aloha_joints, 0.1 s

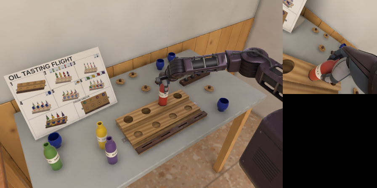R joints 94 -2 -103 72 61 -71 83, 580 123 135, 0 0 -100, 100 -1 0, 38, tips 13 13 105, 17 63 106, 3 63 105, -10 57 102, -23 58 92. Torso joints 671. Base. Camera -117 437 766, 72 -21 -66, -28 -96 0
[1.648, -0.031, -1.797, 1.260, 1.058, -1.245, 1.453, 0.47, 0.013, 0.013, 0.105, 0.017, 0.063, 0.106, 0.003, 0.063, 0.105, -0.010, 0.057, 0.102, -0.023, 0.058, 0.092, 0.671, 0.000, 0.000, 0.000]

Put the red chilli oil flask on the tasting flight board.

[1.625, -0.033, -1.807, 1.251, 1.037, -1.231, 1.459, 0.28, 0.013, 0.026, 0.103, 0.017, 0.055, 0.105, 0.003, 0.058, 0.104, -0.011, 0.055, 0.102, -0.023, 0.058, 0.092, 0.671, 0.000, 0.000, 0.000]
